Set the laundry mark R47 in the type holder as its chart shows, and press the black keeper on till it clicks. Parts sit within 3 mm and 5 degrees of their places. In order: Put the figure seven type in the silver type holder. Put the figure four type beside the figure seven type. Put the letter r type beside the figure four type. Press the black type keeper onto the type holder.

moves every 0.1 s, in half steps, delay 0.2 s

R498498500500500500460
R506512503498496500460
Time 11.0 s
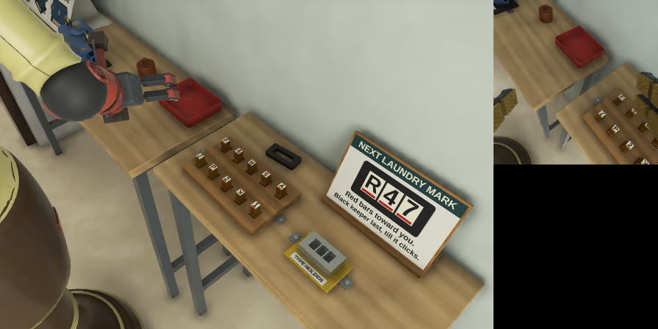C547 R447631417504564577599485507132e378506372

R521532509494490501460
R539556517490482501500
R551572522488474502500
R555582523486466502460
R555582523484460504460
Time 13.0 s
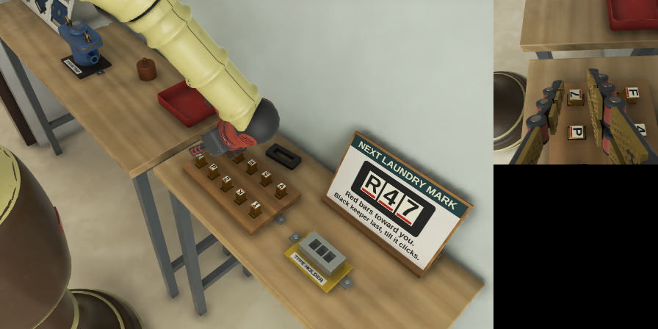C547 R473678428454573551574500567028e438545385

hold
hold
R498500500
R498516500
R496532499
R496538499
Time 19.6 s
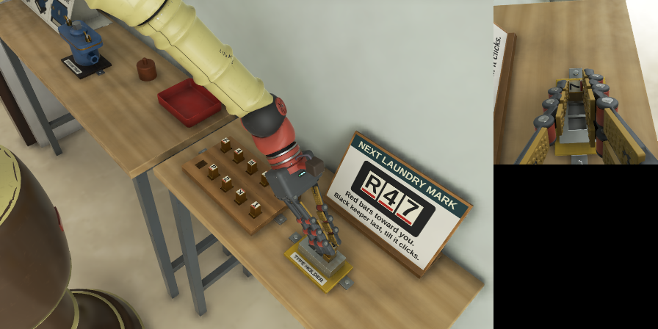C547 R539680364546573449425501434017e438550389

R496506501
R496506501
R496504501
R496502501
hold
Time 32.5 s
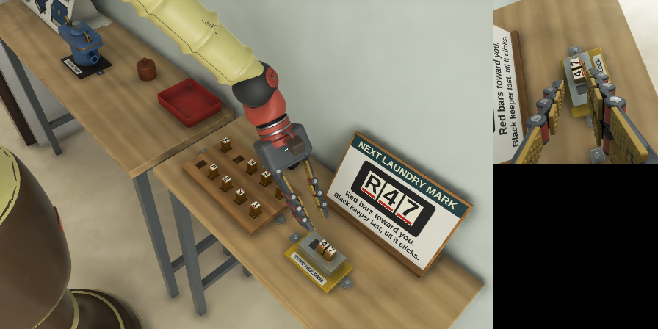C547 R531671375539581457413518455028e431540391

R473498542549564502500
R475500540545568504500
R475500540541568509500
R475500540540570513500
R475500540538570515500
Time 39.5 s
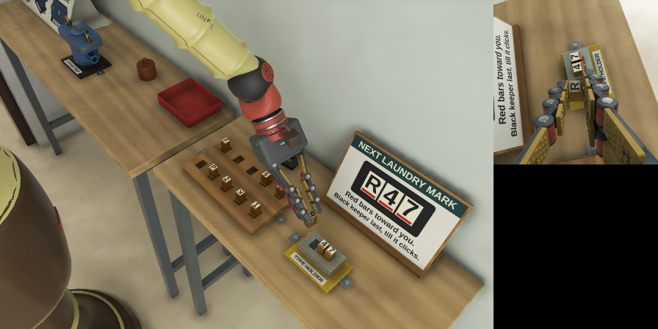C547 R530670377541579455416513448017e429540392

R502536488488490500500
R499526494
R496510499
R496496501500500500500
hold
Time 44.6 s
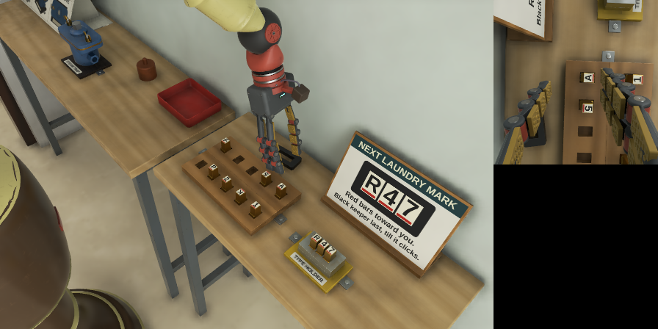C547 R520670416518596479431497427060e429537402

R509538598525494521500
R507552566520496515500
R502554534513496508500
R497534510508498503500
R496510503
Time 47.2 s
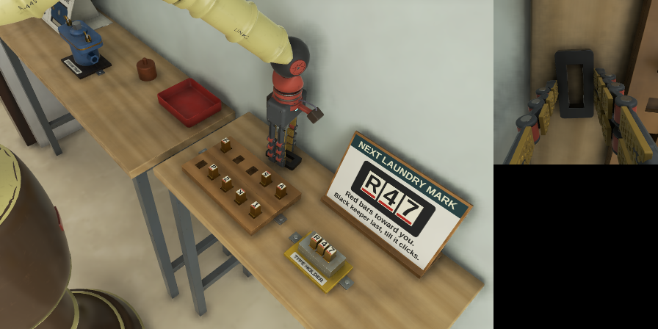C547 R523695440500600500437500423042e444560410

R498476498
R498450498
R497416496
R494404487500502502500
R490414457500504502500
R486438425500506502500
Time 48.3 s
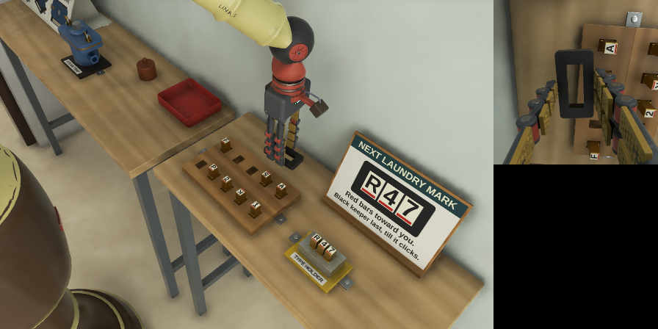C547 R520673419500600501433501426042e436543398

R526492394498508500500
R533490395498508500500
R537492396498506498500
R539490400500506498500
R538494402500506498500
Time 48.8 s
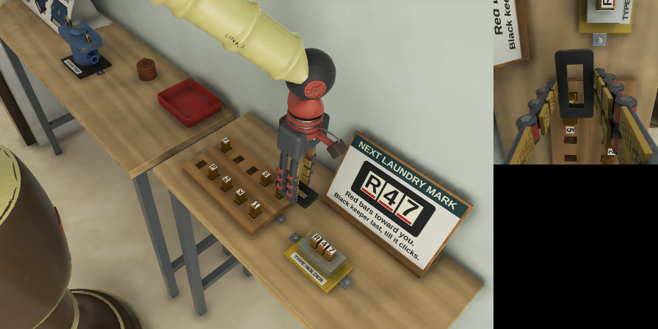C547 R527672392500600500428500430042e439543385

R538498404498506498500
R533510413
R522524441498502498500
R510532470
R501522492500502498500
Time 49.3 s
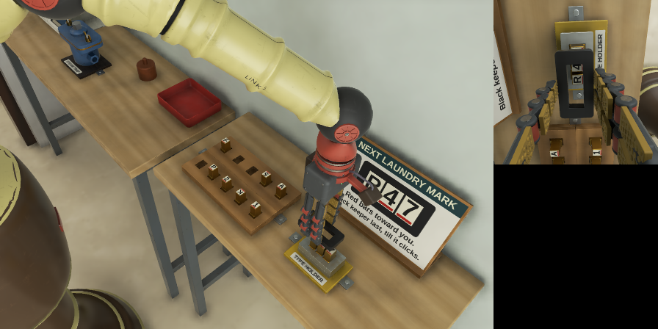C547 R537674368500600500426500433042e444550373

hold
hold
hold
hold
hold
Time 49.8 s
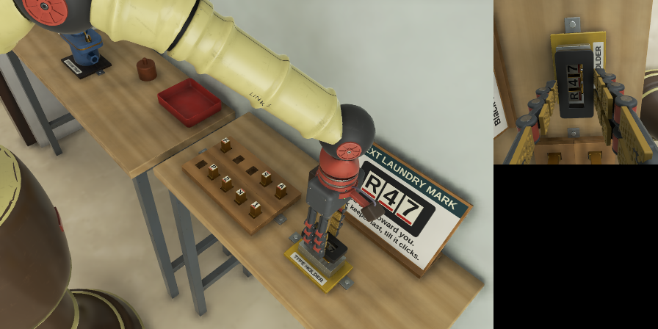C547 R538678366501600500425501434042e446553371

hold
hold
R496494503
hold
hold
hold
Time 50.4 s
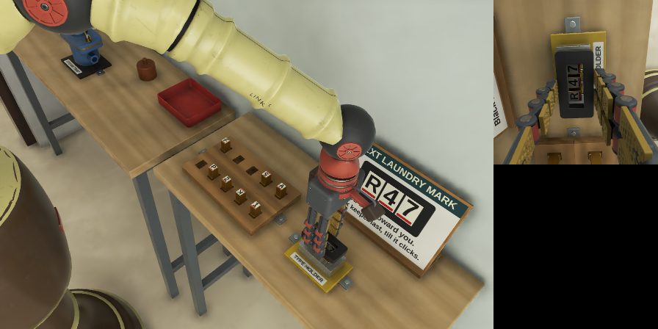C547 R538678366501600500425501434042e446553371

R498498502
R498500502
R498502502
R498504502
R496506503
R496508501
R496508501
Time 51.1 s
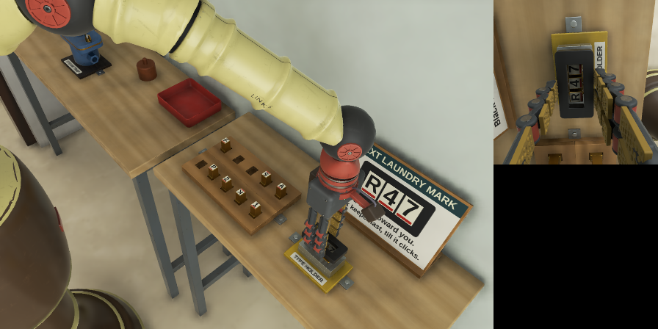C547 R538679366501600500425500434042e447554371

R498508500
R498508500
R498508500
R496508501
R496508501
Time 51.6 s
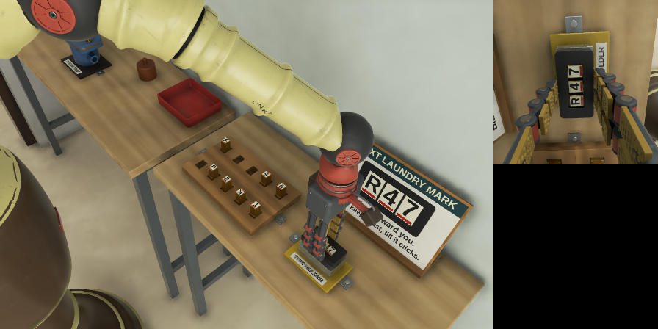C547 R538682366501600500425500434042e448556371

R496508501
R498508500
R498508500
R496512501
R496516501
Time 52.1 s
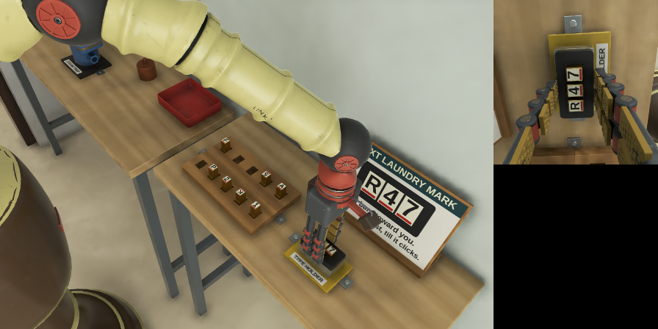C547 R538685366501600500425500434042e449557371

R496520501
R496526501
R496530503
R498534500
R500498500
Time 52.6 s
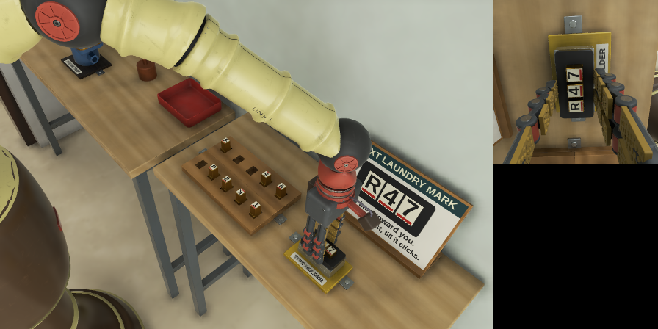C547 R538685366501600500425500434043e449559371

R498498500
hold
hold
hold
hold
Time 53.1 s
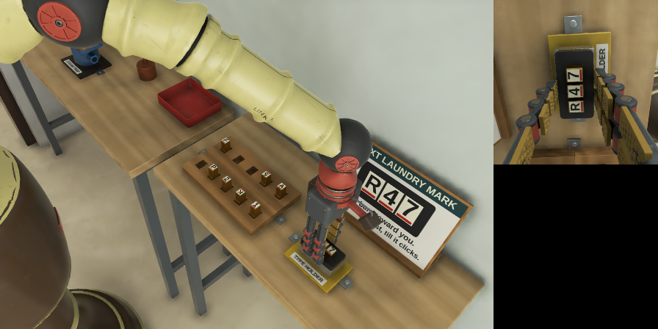C547 R538685366500600500425500434043e449558371

R496494501500500500500
R496490501
hold
hold
R496492501500500500513
R496496501
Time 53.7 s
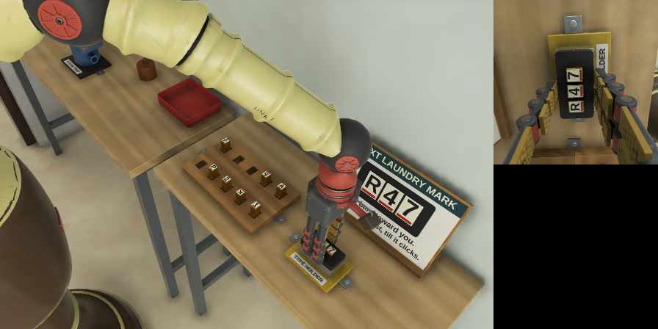C547 R538685366500600500425500434042e449557371

hold
hold
hold
R498498502
hold
hold
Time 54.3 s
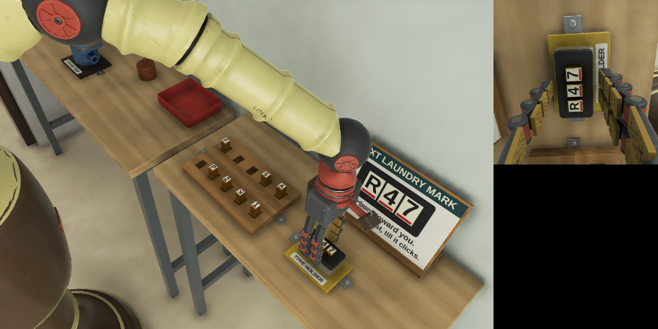C547 R538685366500600500425500434056e449557371

hold
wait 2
R496472501500500500524
R496446501498500498500
R496422501486500486500
R490422503471500476500
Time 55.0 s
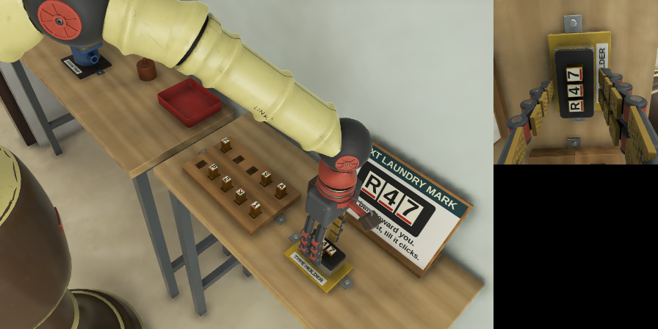C547 R538684366500600500425500434056e448557371

R487426510459500465500
R484436516455500462500
R481444523452500460500
R477448527452500460500
R476454531461500465500
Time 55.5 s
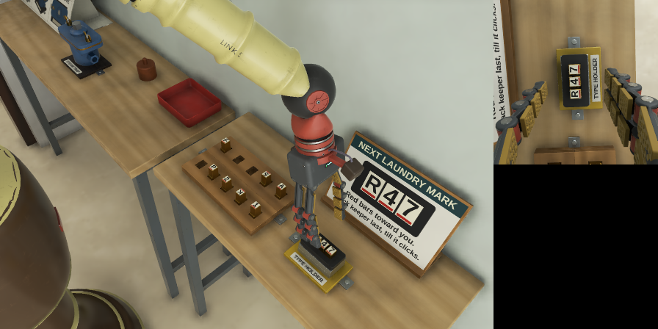C547 R536667367522595476425500434074e435539380

R478462529470500474500
R484476518482502484500
hold
hold
hold
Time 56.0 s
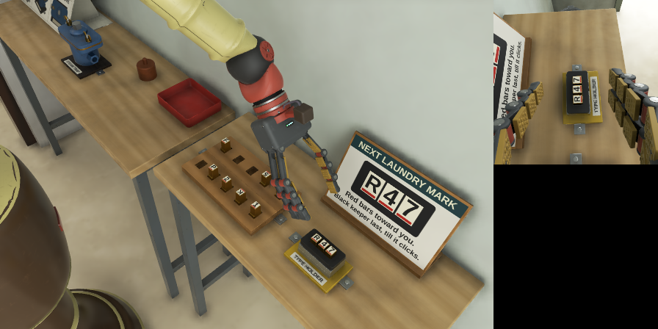C547 R531657374544575450425500434080e424534391

hold
Re492520499
Re492520499
hold
hold
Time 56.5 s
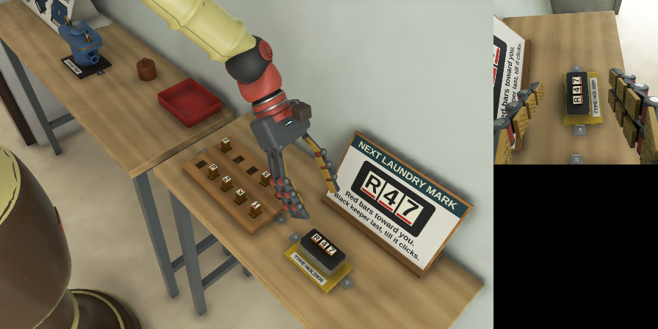C547 R532657374544574450425500434080e424535392

hold
hold
hold
hold
hold
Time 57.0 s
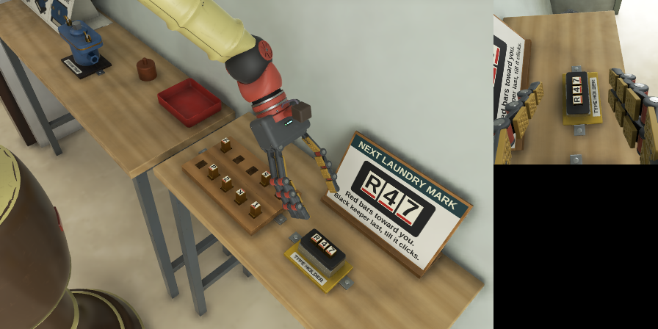C547 R532657374544574450425500434080e424535392

hold
hold
hold
hold
hold
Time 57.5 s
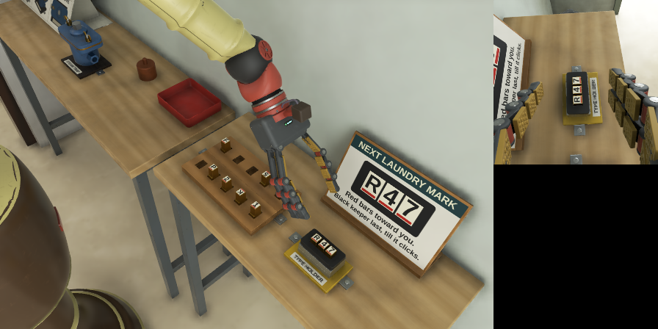C547 R531657374544574450425500434080e424535392

done
